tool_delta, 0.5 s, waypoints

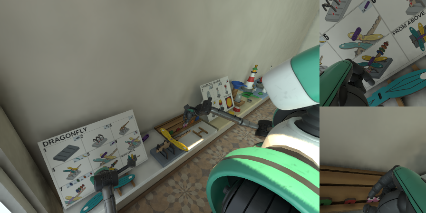R 194 573 786, -22 97 8, -17 -12 98, 5, tips 15 32 125, 16 61 125, 6 44 75, -10 40 66, -21 39 60. L -197 641 376, 5 100 5, 64 1 -77, 26, tips 15 -18 124, 15 -75 125, 6 -44 74, -10 -40 66, -21 -39 60. Base. Camera 1498, 2 51 86, 100 -4 0

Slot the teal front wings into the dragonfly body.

R446556529517483449501t500500500i499500500m500500500l500500500 L500500500500500500501t500500500i500500500m500500500r500500500l501500500
